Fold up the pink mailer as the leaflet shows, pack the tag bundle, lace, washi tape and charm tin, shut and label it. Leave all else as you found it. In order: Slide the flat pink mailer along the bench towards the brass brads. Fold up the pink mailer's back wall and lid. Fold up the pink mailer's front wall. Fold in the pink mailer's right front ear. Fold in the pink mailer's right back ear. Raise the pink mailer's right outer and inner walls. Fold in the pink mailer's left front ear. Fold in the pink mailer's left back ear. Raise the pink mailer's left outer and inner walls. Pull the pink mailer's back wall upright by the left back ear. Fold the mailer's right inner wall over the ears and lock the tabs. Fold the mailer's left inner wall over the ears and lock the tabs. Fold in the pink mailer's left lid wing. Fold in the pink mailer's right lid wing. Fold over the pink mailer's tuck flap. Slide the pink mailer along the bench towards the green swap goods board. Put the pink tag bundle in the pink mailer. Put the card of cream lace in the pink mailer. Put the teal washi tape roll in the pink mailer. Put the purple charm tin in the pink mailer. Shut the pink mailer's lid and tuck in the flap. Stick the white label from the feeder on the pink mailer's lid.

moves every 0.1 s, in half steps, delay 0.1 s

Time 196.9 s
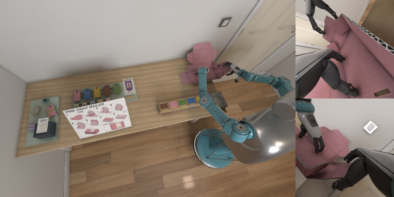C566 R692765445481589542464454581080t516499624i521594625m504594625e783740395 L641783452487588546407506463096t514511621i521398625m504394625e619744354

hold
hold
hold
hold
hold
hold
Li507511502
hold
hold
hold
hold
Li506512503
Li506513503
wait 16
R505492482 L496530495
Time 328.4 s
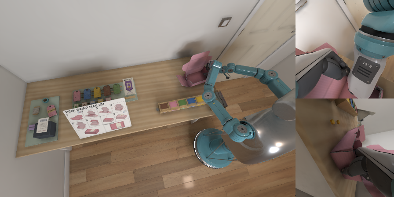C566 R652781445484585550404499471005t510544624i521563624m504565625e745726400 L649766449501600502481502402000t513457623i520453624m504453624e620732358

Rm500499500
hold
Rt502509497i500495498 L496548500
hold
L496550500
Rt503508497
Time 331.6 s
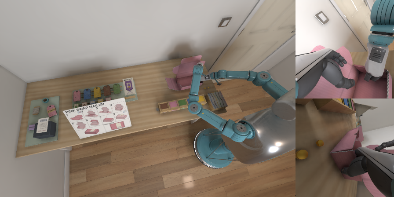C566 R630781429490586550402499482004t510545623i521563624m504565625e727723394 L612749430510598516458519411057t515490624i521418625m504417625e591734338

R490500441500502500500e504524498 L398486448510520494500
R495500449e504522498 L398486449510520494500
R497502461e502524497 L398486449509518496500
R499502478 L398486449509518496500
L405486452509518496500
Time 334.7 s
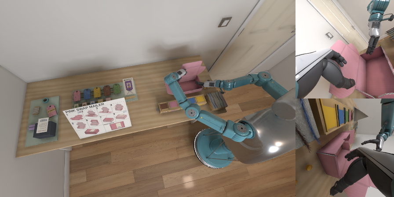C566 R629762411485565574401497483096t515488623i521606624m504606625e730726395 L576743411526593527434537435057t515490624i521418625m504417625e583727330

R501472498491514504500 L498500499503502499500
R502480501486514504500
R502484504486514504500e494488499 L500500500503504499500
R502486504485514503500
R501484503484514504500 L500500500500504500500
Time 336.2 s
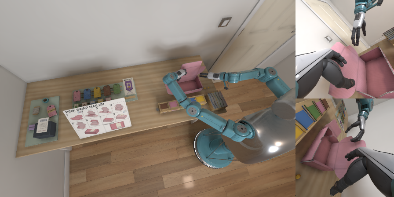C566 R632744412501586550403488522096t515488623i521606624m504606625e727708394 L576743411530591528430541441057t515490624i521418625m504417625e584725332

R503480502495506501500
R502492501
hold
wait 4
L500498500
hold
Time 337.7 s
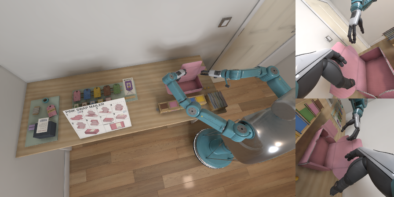C566 R631739412502589546404488526096t515488623i521606624m504606625e724705394 L574743410529591528431540441057t515489624i521418625m504417625e582724331

B506552511
B506557513
B506558513
R500500500 B506553511
B505544509
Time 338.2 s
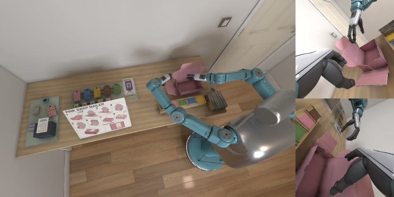C566 R598739403500589546403489522096t515488623i521606624m504606625e693705388 L541743398528591529433541438057t515489624i521418625m504417625e553724320

B504532507
B502517504
hold
hold
hold
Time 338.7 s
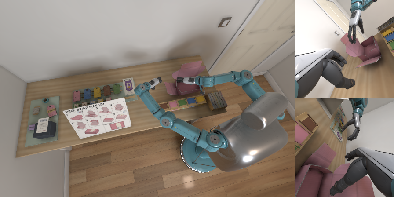C566 R580740397500589546403489520096t515488623i521606624m504606625e675705385 L523743391528591530435541436057t515489624i521418625m504417625e537724313

hold
hold
hold
hold
R500506500e498522503 L500506500e501512506
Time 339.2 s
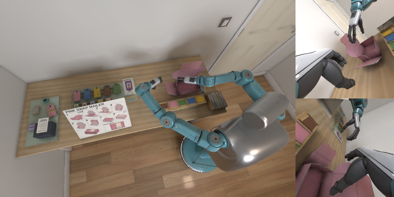C566 R581740398499589546403489520096t515488623i521606624m504606625e676705385 L524743392528591530435541436057t515489624i521418625m504417625e538724314

R499522502e490564508 L499522502e502534511
R498542503498500499500e486598510 L499542504498500499500e501560513
R498552503e482612509 L498554503e498576513
R500552500e481610507 L499552502e498580511
R501542498e481600504 L501542498e498576511
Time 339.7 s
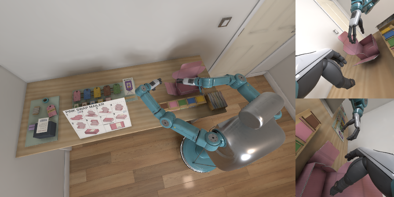C566 R581747398500589545403489520096t515488623i521606624m504606625e674723387 L524751392528591529435541436057t515489624i521418625m504417625e538735316

R501528498e479586503 L502528497e496568509
R499512497502500501500e482560495 L501510498502500501500e499542509
R499500497e490528493
Re496506495 L502494497
hold
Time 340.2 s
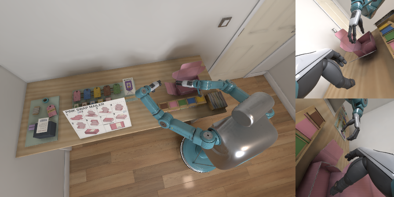C566 R581753398499589546403489520096t515488623i521606624m504606625e669742387 L524757392528591530435541436057t515489624i521418625m504417625e537749318

hold
L499502502
R506502502497502501500 L503502499
R518506509493506500500e518492512 L506506499500502500500
R534510518486512503500e534482525 L508514498501504498500
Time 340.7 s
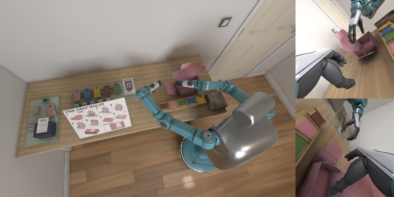C566 R581753398499589546403489520096t515488623i521606624m504606625e669742386 L524757392528591530435541436057t515489624i521418625m504417625e538749318

R547512524481518504500e547484531 L511518498504506498500
R553516528476520503500e547502527 L512522496504508498500
R555518529476520503500e544516520 L511524498503508499500
R553518528476520503500e543522514 L513524499503508499500
R553518528476520503500 L514524497504506498500
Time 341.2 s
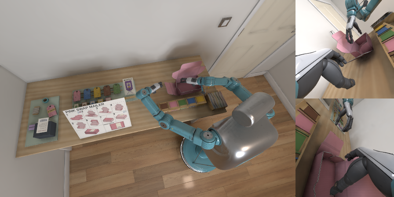C566 R593757403502595530407491536096t515488623i521606624m504606625e680741393 L527762391530590531432543441057t515489624i521418625m504417625e538753317

R555518529476520503500 L513524499504506498500
R555518529476520503500 L513524499503508499500
R555520529476520503500 L513522499503508499500
R552528527477520502500 L514524497502508497500
R542542521482516502500 L511524498504506498500
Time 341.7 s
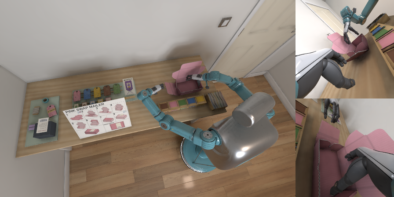C566 R607762410502600508416497554096t515488623i521606624m504606625e692748396 L531768391533589531429546447057t515489624i521418625m504417625e540757317

R524560511 L511524498503506499500
R509572504497502501500 L508522498
R500576500 L506522499501504498500
R500568500 L503520499
R500550500 L503518499
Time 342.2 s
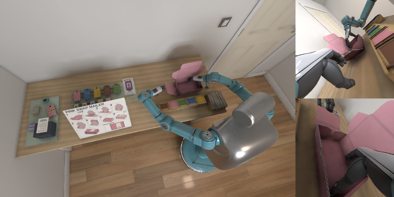C566 R613777412501600499420501560096t515488623i521606624m504606625e699758394 L533774390536588532427548451057t515489624i521418625m504417625e541760316

R500532500 L502512501
R500528500m500501500
R500530500
Rm500502501
R503528499
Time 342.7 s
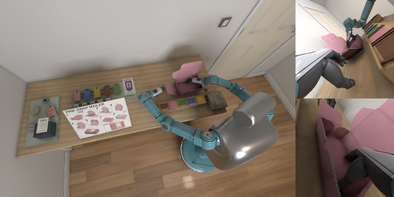C566 R613783412498600502420497560096t515487623i521606624m504605624e701761392 L534776390537588532427548452057t515489624i521418625m504417625e542761316

Rt501501500m500503502
hold
Rm501504502
hold
Rt501501501 L498502503
Rm500504502 L497504505
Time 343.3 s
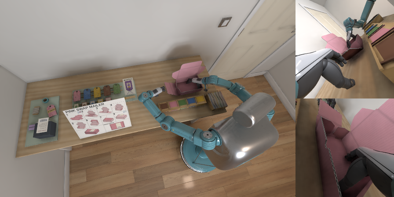C566 R613783412498600503420497560096t515487622i521606624m504605625e701762392 L534776390537588532427548452057t515489624i521418625m504417625e542761316

hold
Rt501502500m500505501
hold
Rm500506500
hold
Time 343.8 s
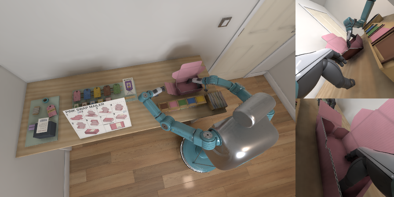C566 R613783412497600503420496560096t515488622i521606624m504605626e702762392 L534776390536588532427548452057t515489624i521418625m504417625e542761316

hold
R499530502t502502500m500506500
Rt502503501
Rt502504501
Rt502506502
Rm501507500
hold
Rt502505501
Rm500507500
hold
Rm500507500
Rt501503500
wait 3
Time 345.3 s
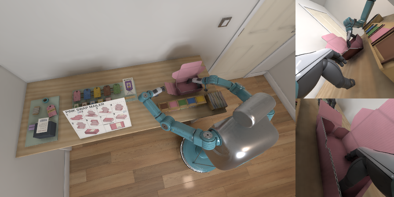C566 R613783412498600502420497560096t516490622i521606624m504608625e701762393 L534776390536588532427548452057t515489624i521418625m504417625e542761316

hold
Rm500499501
Rm500495502
Rm500492502
Rm500490502
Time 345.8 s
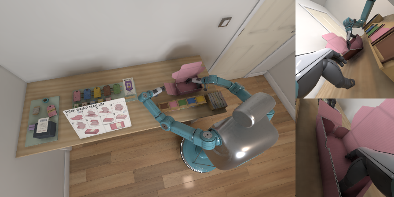C566 R613783413499600501420499560096t516490622i521606624m504616624e700761393 L534776390537588532427548452057t515489624i521418625m504417625e542761316

Rm501488503
Rm500487503
Rt500503501m500486503
Rm500486503
Rm500485503
Rt499504501m500484503
Rm500483503
Rm500482503
Rm500481504
Rm500480504
Rm500479504
Rt499505501m501479503
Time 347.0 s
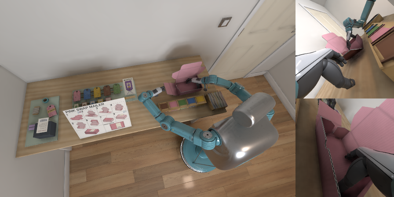C566 R612783413498600502420498560096t516488622i521606624m504611624e700761393 L533776390537588532427548452057t515489624i521418625m504417625e542761316

Rm501479503
Rt498504500
Rm500482502
hold
Rt499503501
Rm500487502 Le487492487
Rm500489503 Le478484476
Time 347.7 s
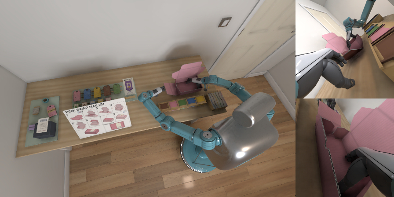C566 R612783413498600502420497560096t515490622i521606624m504602625e701761393 L533776390537588532427548452057t515489624i521418625m504417625e542761316

Rm500490503 Le476480474
Rm500491503 Le478480478
Rm500492502 Le480480479
L498502503e482478483
Rm500493502 Le484476484
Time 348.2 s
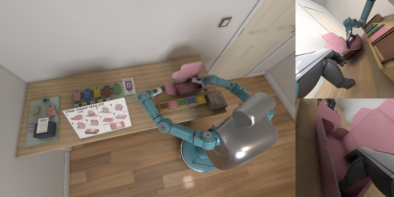C566 R612783413498600503420496560096t515490623i521606624m504602626e701761393 L534776390536588531427548452057t515489624i521418625m504417625e536756311

Rm500494502 Le484474484
Rt500502500m501495502 Le486474486
Rm501496502 Le488474489
Rm501497502 Le489474491
Rm500497502
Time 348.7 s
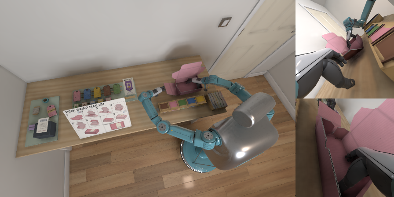C566 R612783413498600503420497560096t515491623i521606624m504602626e701761393 L534776390537588531427548452057t515489624i521418625m504417625e532749307

Rm500498502
Le498494499
Rt500502500m500499501
Rm500500501
hold
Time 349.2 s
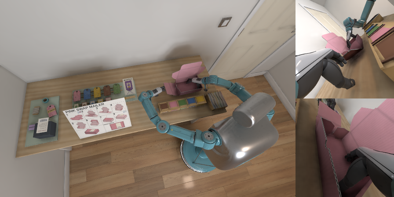C566 R612783413498600503420497560096t515491622i521606624m504603626e701761393 L534776390536588532427548452057t515489624i521418625m504417625e531747307

Rt501501501m500501501
hold
Rm500502501 L513500506501500503500
Rt501501500 L533492512504500505500
Rm500503501 L542482516504498505500
Rm500504501 L542474516504498505500
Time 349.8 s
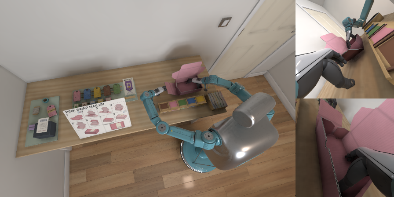C566 R613783413498600502420497560096t515492623i521606624m504604625e701761393 L538775392534588533426547453057t515489624i521418625m504418625e531747305

L537472513504500505500
Rm499504501 L533472512506500506500
Rm499505501 L531474511506498506500
L531474511504498505500
Rm499506500 L523482508502500504500
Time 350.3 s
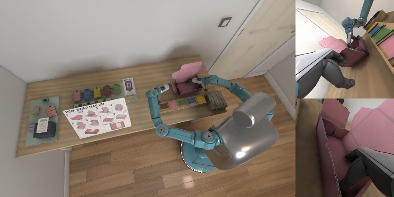C566 R613783412498600502420497560096t515492623i521606624m504604626e701761393 L547767394529588537424545453057t515489624i521418625m504418625e529746301

Rt502500500
Rm499507500 L499502504
hold
hold
Rm499508500
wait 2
Rm500509500 L498506503
hold
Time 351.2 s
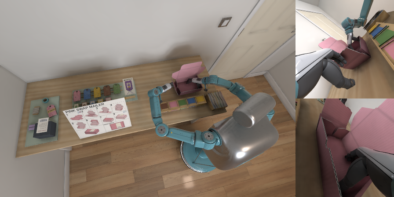C566 R613783412498600502420497560096t515492623i521606624m504605626e701761393 L550765395528588538423544454057t515489624i521418625m504418625e529745301

Rt503500500m500509499
Rm499508499
hold
Rm499502500
Rm499499501
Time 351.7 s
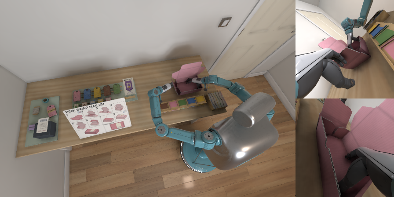C566 R613783413499600501420499560096t516492622i521606624m504613624e701761393 L550765395528588538423544454057t515489624i521418625m504418625e529745301

Rm500497501
Rm500496502
Rm500494502
Rm500493502
Rm500492502
Rm500490503 L507498504501500503500
Rm500489503 L537484513503500509500e496484499
Rm500488503 L566474520507500519500
R504528498m500487503 L577478522507500522500
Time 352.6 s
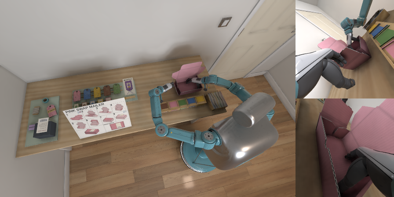C566 R612783413499600501420499560096t516491622i521606624m504613624e700761393 L552764396525589539422542454057t515489624i521418625m504418625e529744300

Rt502502501m500486503 L572486522507502522500
Rm500485503 L555496518508502524500
Rm500484503 L540500515508504524500
Rm500483503 L534506513508504524500
Rt501502500m500482503 L532512514506506523500i501497501
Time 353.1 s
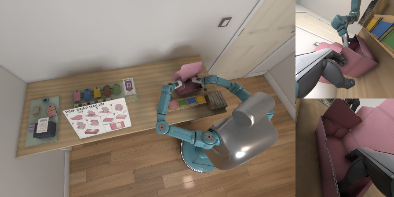C566 R612783413499600501420498560096t516490622i521606624m504612624e700761393 L568760401506589545414528458056t515489624i521421625m504418625e529740304

Rm501481503 L527518513504506522500i501495501
L522522514504508519500i501493501
Rm501482503 L517526514503508521500i501492500
L512528511501508520500e506494516
L508530510501508513500i500494500
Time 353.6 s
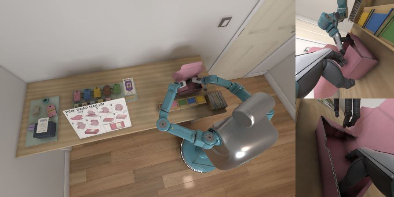C566 R612783413498600502420498560096t516490622i521606624m504607625e701761393 L574763404492586550407512464056t515489624i521419626m504418625e531739309

L502530508502508508500
L498530506501508506500i500498500
L496528507501508506500i501500500
L492526504499506504500i500502500
L491526503498504503500i500503500
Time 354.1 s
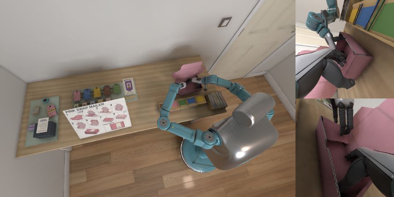C566 R612783413498600502420497560096t516490622i521606624m504606625e701761393 L575770405488585552404504471059t515489624i521413625m504418625e532740311

Rm500485503 L487524501498504503500i500504500
L486522500498504503500
Rt500503501 Li501504500
hold
Rm500485503 L496506502i501504500
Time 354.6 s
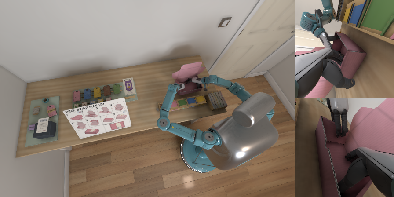C566 R612783413498600502420497560096t516490622i521606624m504606625e701761393 L573774405488585552403502475058t515489624i521415625m504418625e532742310

Li501504500
Li501504500
Rm500486502 Li501504500
hold
Li500504500
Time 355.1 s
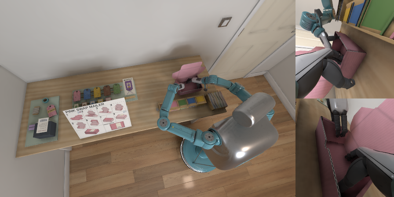C566 R612783413498600502420497560096t516490622i521606624m504606626e701761393 L572774405488585552403502475057t515489624i521417625m504418625e532742310

hold
Li500504500
Rm500487502
hold
Rt500503500
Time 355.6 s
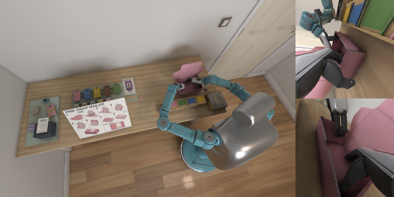C566 R612783413498600502420497560096t516490622i521606624m504606626e701761393 L572774405488585552403502475057t515489624i521418625m504418625e532742310

hold
hold
hold
Rm500487502
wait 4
L499504502t500499500m500501500
L502510504494500498500t500495500i500501500m500505500
Rm500487501 L505518503487500498500
Rt499502500 L508524503485500497500t500495500i500500501m500505500
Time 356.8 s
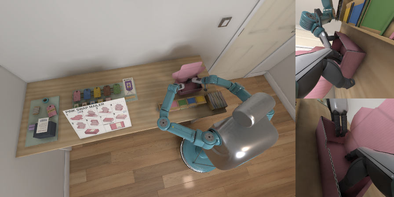C566 R612783413498600502420497560096t516490622i521606624m504606625e701761393 L573775405489586550403502474055t515488624i521418625m504419625e532742311

L509526504483500496500t500496500i500500501m501500500
Rm501487502 L509526504483500496500t500496500i500501500
L509522504485500497500i500499500m500499500
Rt500503501 L503514502491500499500t500497500i500498499
L496506502t500497501
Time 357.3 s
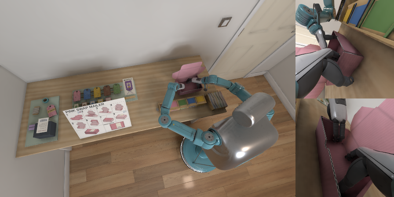C566 R612783413498600502420497560096t516490622i521606624m504606625e701761393 L575781405491592538403502474048t515482624i521417626m504420625e535743316

L493504503
Rm500488503 L493504503t500497500
L496502502t500495500m500501500
hold
Lm500501500
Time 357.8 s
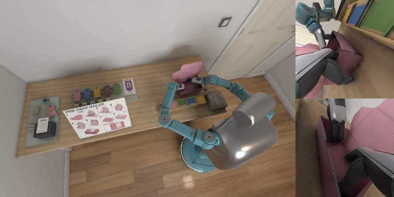C566 R612783413498600502420497560096t516490622i521606624m504606625e701761393 L575781405491593537403501474045t516478625i521415625m504419626e535743316

Lt499496500
Lt499496500
Lt500496500m500501500
Lt500496500
Lt500496500
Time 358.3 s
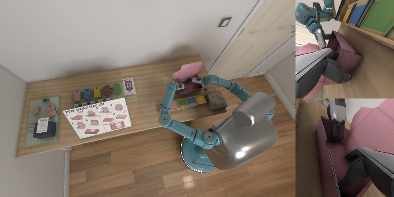C566 R612783413498600502420497560096t516490622i521606624m504606625e701761393 L575781405491593537403501474040t515472625i521415625m504419626e535743316

Rm500487503
Lt500496500
Lt500496500
Lt500496500
Rm501488503 Lt500496500
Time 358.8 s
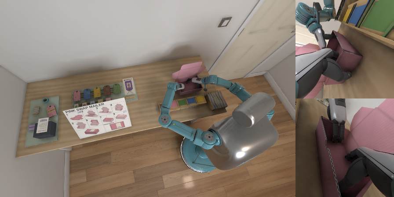C566 R612783413498600502420497560096t516490622i521606624m504606625e701761393 L575781405491593537403501474034t515466625i521415625m504419626e535743316

Lt500497498i500503500m500502499
L496504502499500497500t501485494i500512500m500507499
L494504501501500491500t503474488i500520498m500512498
L493502500504500483500t504470485i499521496m500512497
Rm500488502 L493500500504500479500t504472486i499518496m501511497
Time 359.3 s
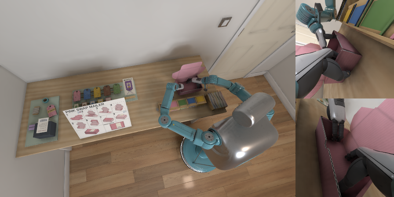C566 R612783413498600503420497560096t516490622i521606624m504606626e701762393 L574782404495593537404505474022t515460623i521423625m504423625e535744316

L493498500504500479500i499517496
L493496500504500479500t504476488i500515497m500510498
Rm500490502 L496494502506500480500t503478489i500513497m500508498e498508489
Lt502480491m500507499
L501492503502500497500t502479490i499509498m500507498
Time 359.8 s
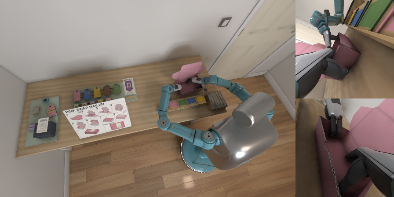C566 R612783413498600502420497560096t515490622i521606624m504604626e701761393 L572782404510591541406522474005t516452620i521433623m504431623e534748312

Rt500502500m501491502 L505492503498502506500i499510498
Rm501492502 L509494504497502512500t502477488i500511497m500508497
L513496506496500517500
Rm501493502 L513496506497500519500t502476488i500511497m500508498
L516498506497502519500
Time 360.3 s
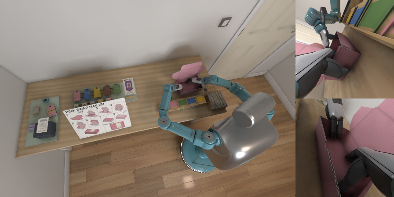C566 R612783413498600503420497560096t515490622i521606624m504605626e701761393 L572782404501592538404512474004t516452622i521434624m504432624e534746313

Rt501502500 L516500506496502517500t502475487
Rm501494501 L513502506496500509500
L509502504498500503500t502474486
Rm502495502
Rm502496502 Li499511496
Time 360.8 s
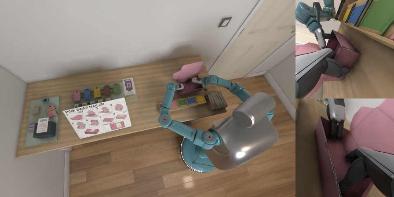C566 R613783413498600502420497560096t515491622i521606624m503604625e701761393 L574781404491593536403501474004t517452623i521434624m504433624e535743316

Rm502497502
Rm502497502
Rm502498502
hold
Rm502499502 L505502503499500497500
Rt501501501m503499502 L501502503502500489500
L496502502504500483500
Rm503500502 L494500501504500479500t501475486
L494500501504500479500
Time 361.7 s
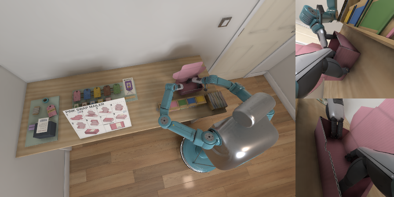C566 R613783413498600502420497560096t516491622i521606624m504604625e701761393 L573782404498592538404509474004t516452622i520433624m504432625e535744315

Rt501501500m502501502 L492498502504500479500t501477487m500508496
Rm502502502 L492496502505500482500t501476488i500514496m500511496
L492496502503500488500
Rm502502501 L497496501502500497500
L502496501498500506500
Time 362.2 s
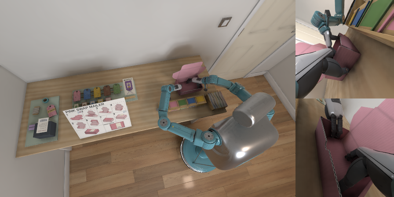C566 R613783413498600503420497560096t517492622i521606624m505606626e701761393 L572782404511591541406522475004t515451623i521433624m504431625e534749312

L508498503496500514500
Rt499501500m501499501 L511498502496502517500
L512500503497502519500
Rm501498501 L514502504495502518500t502474486e502476516
Rm501498501 L514502504496500517500
